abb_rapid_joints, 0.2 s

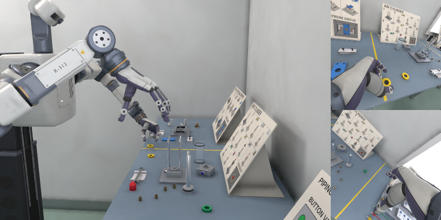R joints 54 73 -25 114 78 -88 22, 500 -371 337, 0 0 -100, 99 17 0, 96, tips 15 -12 123, 21 106 124, 4 106 125, -13 107 122, -28 104 102. L joints 35 89 -81 105 10 22 114, 415 337 53, 0 -77 -64, -100 -1 0, 29, tips 15 -16 124, 15 -77 126, 6 -43 75, -10 -40 67, -22 -39 60. Torso joints 710. Base. Camera 629 -1146 517, -9 98 -20, 100 9 -1
T_ROB_R: MoveAbsJ [54.0,72.7,-24.5,113.8,77.6,-88.0,21.9], vmax, fine, tool0;
T_ROB_R: g_MoveTo 96.0;
T_ROB_R: Set_thumb [15.0,-12.0,123.1];
T_ROB_R: Set_index [21.1,105.7,124.2];
T_ROB_R: Set_middle [4.0,106.3,125.3];
T_ROB_R: Set_ring [-12.5,106.8,121.6];
T_ROB_R: Set_little [-28.1,104.4,102.2];
T_ROB_L: MoveAbsJ [35.4,88.5,-80.6,104.6,10.0,21.8,113.7], vmax, fine, tool0;
T_ROB_L: g_MoveTo 28.5;
T_ROB_L: Set_thumb [15.0,-16.5,124.5];
T_ROB_L: Set_index [15.2,-76.6,125.5];
T_ROB_L: Set_middle [6.1,-43.5,74.8];
T_ROB_L: Set_ring [-10.0,-40.2,66.6];
T_ROB_L: Set_little [-21.6,-39.0,60.0];
Set_torso [710.3];
Set_base [0.0,0.0,0.0];

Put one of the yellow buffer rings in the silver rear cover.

T_ROB_R: Set_thumb [14.9,-11.9,123.1];
T_ROB_R: Set_index [21.1,105.6,124.3];
T_ROB_R: Set_middle [3.9,106.2,125.3];
T_ROB_R: Set_ring [-12.6,106.7,121.6];
T_ROB_L: MoveAbsJ [35.6,88.4,-80.6,104.4,9.1,22.0,114.4], vmax, fine, tool0;
T_ROB_L: Set_thumb [14.8,-16.1,124.5];
T_ROB_L: Set_index [15.1,-76.7,125.5];
T_ROB_L: Set_middle [6.1,-43.5,74.2];
T_ROB_L: Set_ring [-10.1,-40.2,66.8];
T_ROB_L: Set_little [-21.3,-39.0,60.3];
Set_base [0.0,0.1,0.0];
